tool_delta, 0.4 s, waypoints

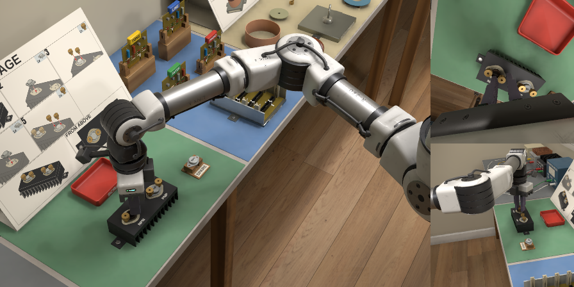R -155 920 745, 0 100 0, -14 0 99, 20. Base. Camera 984, 1 71 71, 100 -1 0

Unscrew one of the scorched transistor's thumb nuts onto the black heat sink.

R500500493500500552499 B500500500
